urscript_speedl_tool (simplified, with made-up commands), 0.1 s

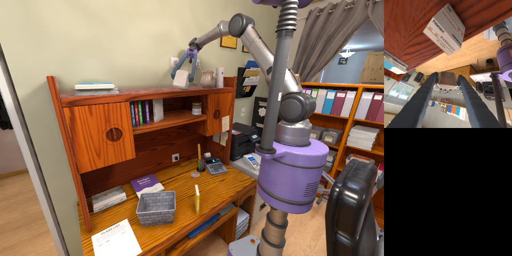R -64 13 1122, -21 58 -79, 98 16 -15, 88. Camera 957, 0 31 95, 100 -1 0

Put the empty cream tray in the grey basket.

speedl(in_tool([0.002, -0.050, 0.226, -0.47, 0.32, -0.02]), a=5)
rq_move(151)
